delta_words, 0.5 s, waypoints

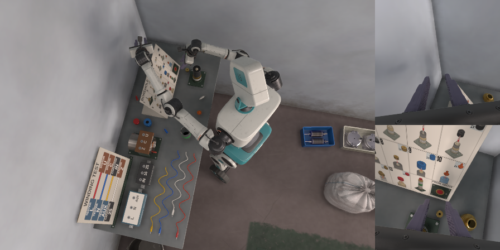R -115 1779 955, -38 92 2, 5 0 100, 42. L -343 1497 961, -18 59 79, 97 0 23, 41. Base. Camera 1912, -4 96 28, 100 4 0

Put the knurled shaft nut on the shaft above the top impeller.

R right 31 down 90 away 19 tipnear 1 ccw 1 tipright 22 L right 0 B500500500
